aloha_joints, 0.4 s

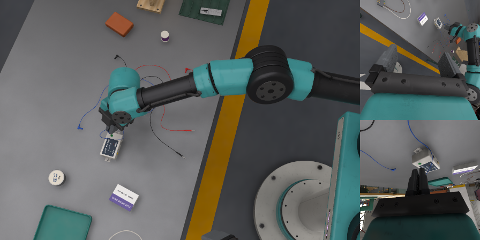R joints -15 71 45 1 51 -51, 857 2 73, 22 40 -89, -89 46 -1, 3. L joints -4 -4 136 -50 11 -107, 494 299 336, 65 -16 -74, 33 -82 47, 94. Camera 561 290 1210, 8 -30 -95, -97 -24 -1
[-0.068, -0.065, 2.371, -0.867, 0.192, -1.868, 1.00, -0.260, 1.242, 0.790, 0.018, 0.882, -0.882, 0.03]

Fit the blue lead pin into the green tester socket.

[-0.068, -0.065, 2.371, -0.867, 0.192, -1.868, 1.00, -0.255, 1.251, 0.803, 0.019, 0.861, -0.888, 0.00]
